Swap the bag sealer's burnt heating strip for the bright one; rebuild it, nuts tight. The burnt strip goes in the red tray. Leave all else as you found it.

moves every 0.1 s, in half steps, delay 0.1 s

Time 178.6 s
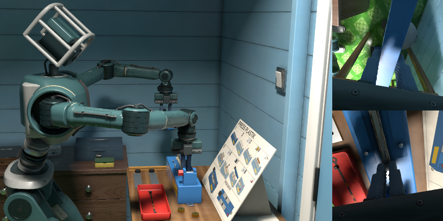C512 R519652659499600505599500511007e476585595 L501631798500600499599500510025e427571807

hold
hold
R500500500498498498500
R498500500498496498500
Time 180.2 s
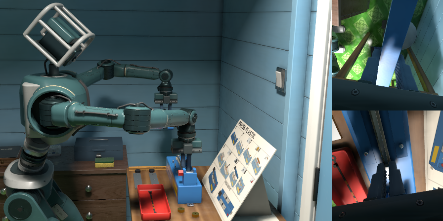C512 R519652659499600500599501512007e477585598 L501631798500600499599500510025e427571807

R500500500498500498500
R500500500496500498500
hold
R500500498498500500500
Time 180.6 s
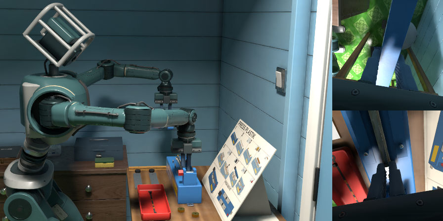C512 R519652659500600497599500512007e477584599 L501631798500600500599500510025e427571807

hold
hold
R498500500
hold
R500500500500500500513
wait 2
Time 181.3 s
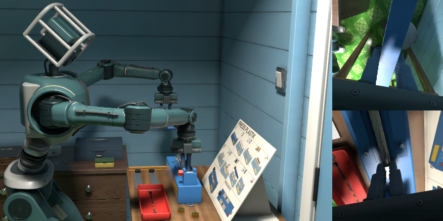C512 R519652659500600497599501512012e477584599 L501631798500600499599500510025e427571807

hold
R500496500
R498484500
R496470498500502500518
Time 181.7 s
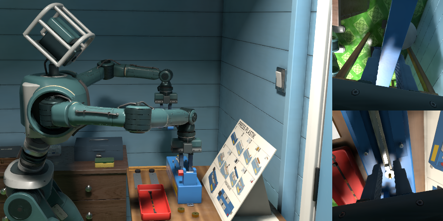C512 R519651659500600497599501512020e477584599 L501631798500600499599500510025e427571807

R485448489500514500500
R474434476500532500500
R465436451500554500500
R465450427502570500500
